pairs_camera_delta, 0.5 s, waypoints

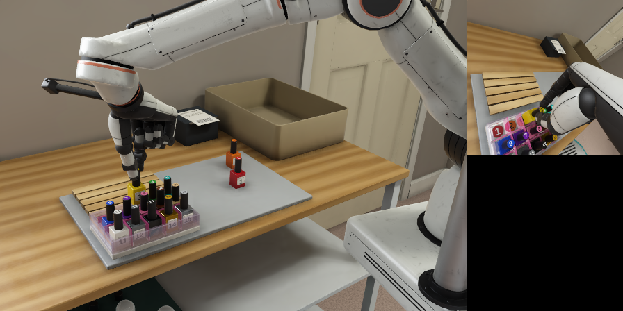R -197 23 988, -4 89 46, 20 -45 87, 2, tips 21 49 176, 23 81 178, 9 64 89, -15 60 80, -31 59 73. Camera 593, 4 -90 -43

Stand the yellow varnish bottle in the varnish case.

position x=-1 y=+30 z=+14 rotation rx=+0.0 ry=+0.0 rz=+0.1 grip=-2 thumb thumb_x=+1 thumb_y=+10 thumb_z=-3 index index_x=+2 index_y=-9 index_z=-3 middle middle_x=+0 middle_y=+0 middle_z=+0 ring ring_x=+0 ring_y=+0 ring_z=+0 little little_x=+1 little_y=+0 little_z=+0
